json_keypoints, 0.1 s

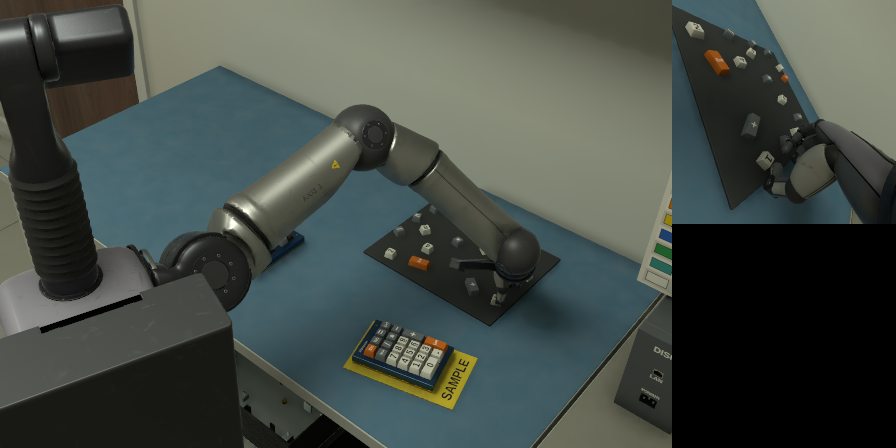R 73 -675 828, 0 0 -100, 68 -73 0, 9, tips 15 24 91, 15 55 92, 5 36 62, -8 33 55. Base. Camera -682 65 1787, 68 -38 -62, -48 -88 1
{"arm": {"points": [72.8, -675.7, 947.5, 63.3, -664.7, 827.5, 82.7, -685.8, 827.5], "thumb": [14.7, 24.3, 90.7], "index": [14.9, 54.8, 92.0], "middle": [5.5, 36.3, 62.2], "ring": [-8.2, 33.5, 55.1]}, "base": [0.0, 0.0, 0.000]}

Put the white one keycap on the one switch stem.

{"arm": {"points": [71.7, -676.0, 945.3, 62.0, -665.6, 825.3, 81.4, -686.5, 825.3], "thumb": [14.7, 24.5, 90.6], "index": [15.4, 54.9, 92.4], "middle": [5.5, 36.3, 62.3], "ring": [-8.2, 33.6, 54.6]}}
